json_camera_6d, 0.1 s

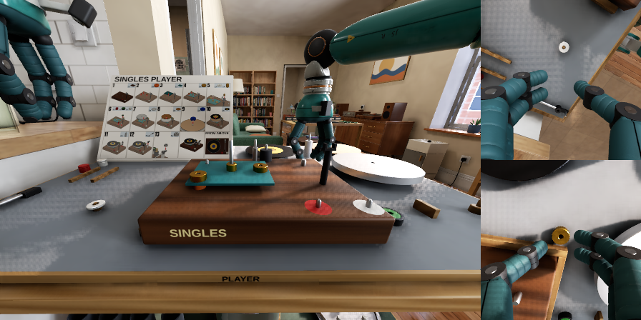R 179 -14 420, 2 95 32, 97 -9 22, 30, tips 0 -24 146, 12 23 147, -12 23 147. L -264 -70 213, 1 95 32, 42 29 -86, 30, tips 0 24 146, 12 -23 147, -12 -23 147. Base. Head 0 19. Camera 178, 0 -95 -32
{"right": {"position": [0.179, -0.014, 0.420], "rotation": [-0.239, -0.312, 0.920, 0.971, -0.092, 0.221], "gripper": 0.030, "thumb": [0.000, -0.024, 0.146], "index": [0.012, 0.023, 0.147], "middle": [-0.012, 0.023, 0.147]}, "left": {"position": [-0.264, -0.070, 0.213], "rotation": [0.908, -0.140, 0.394, 0.418, 0.292, -0.860], "gripper": 0.030, "thumb": [0.000, 0.024, 0.146], "index": [0.012, -0.023, 0.147], "middle": [-0.012, -0.023, 0.147]}, "base": [0.000, 0.000, 0.000], "head": [-0.001, 0.329]}

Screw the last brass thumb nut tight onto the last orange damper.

{"right": {"position": [0.178, 0.001, 0.427], "rotation": [-0.239, -0.314, 0.919, 0.971, -0.092, 0.221], "gripper": 0.030, "thumb": [0.000, -0.025, 0.146], "index": [0.012, 0.023, 0.147], "middle": [-0.012, 0.023, 0.147]}, "left": {"position": [-0.263, -0.070, 0.213], "rotation": [0.908, -0.140, 0.394, 0.418, 0.291, -0.860], "gripper": 0.030, "thumb": [0.000, 0.024, 0.145], "index": [0.012, -0.023, 0.147], "middle": [-0.012, -0.023, 0.147]}, "base": [0.000, 0.000, 0.000], "head": [-0.002, 0.329]}
